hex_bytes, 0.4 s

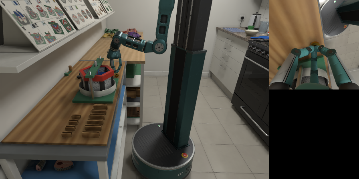R -133 469 1170, 7 99 -7, 69 -10 -72, 0, tips 0 -8 153, 7 4 153, -7 4 153. Base. Camera 527, 0 47 88, 100 0 0

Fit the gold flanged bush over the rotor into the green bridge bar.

80683D7E68EA7F6885F4B80075380E8A286181A75E86181A800800800
